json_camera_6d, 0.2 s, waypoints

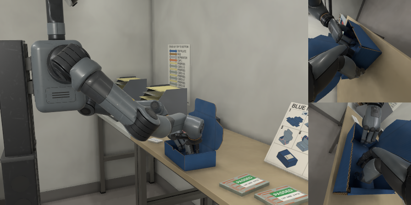R 167 262 1480, 10 97 21, 2 -22 98, 23, tips 17 31 122, 26 70 125, 6 70 124, -15 71 121. L 128 223 1636, 43 84 34, -39 -16 91, 10, tips 18 -34 123, 25 -64 123, 6 -59 124, -14 -60 121. Base. Camera 1344, -2 -98 -18
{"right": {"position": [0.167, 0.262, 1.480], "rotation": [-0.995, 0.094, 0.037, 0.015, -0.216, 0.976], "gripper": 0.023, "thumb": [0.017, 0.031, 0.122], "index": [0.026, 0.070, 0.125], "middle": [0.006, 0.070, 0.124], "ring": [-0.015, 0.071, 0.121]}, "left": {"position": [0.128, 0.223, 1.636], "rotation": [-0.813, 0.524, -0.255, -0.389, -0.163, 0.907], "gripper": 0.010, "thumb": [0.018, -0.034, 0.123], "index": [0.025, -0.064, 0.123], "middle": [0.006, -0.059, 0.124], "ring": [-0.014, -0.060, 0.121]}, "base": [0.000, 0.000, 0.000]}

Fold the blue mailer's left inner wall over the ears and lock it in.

{"right": {"position": [0.165, 0.276, 1.482], "rotation": [-0.996, 0.086, 0.033, 0.013, -0.224, 0.974], "gripper": 0.021, "thumb": [0.019, 0.033, 0.122], "index": [0.026, 0.071, 0.125], "middle": [0.006, 0.070, 0.125], "ring": [-0.015, 0.070, 0.121]}, "left": {"position": [0.139, 0.220, 1.639], "rotation": [-0.713, 0.677, -0.184, -0.390, -0.164, 0.906], "gripper": 0.000, "thumb": [0.017, -0.038, 0.122], "index": [0.025, -0.064, 0.123], "middle": [0.006, -0.058, 0.123], "ring": [-0.014, -0.059, 0.120]}, "base": [0.000, 0.000, 0.000]}
